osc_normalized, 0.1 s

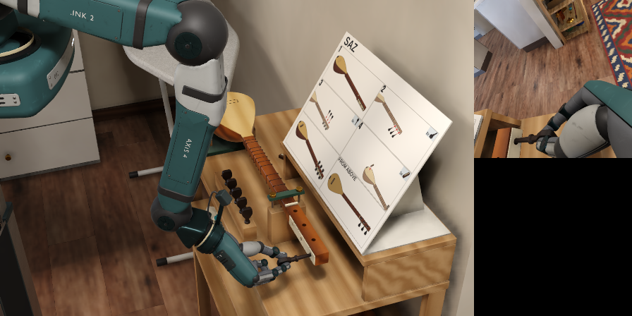R 522 -70 899, 84 41 -35, 17 -82 -54, 0, tips 16 36 124, 17 54 126, 6 45 63. Base. Camera 443 -1009 1770, 0 83 -56, 100 -2 -3

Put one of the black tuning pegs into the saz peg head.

[0.000, 0.000, 0.000, 0.000, 0.000, 0.000, 1.00, 0.000, 0.000, 0.000, 0.000, 0.000, 0.000, 0.000, 0.000, 0.000, 0.000, 0.000, 0.000]
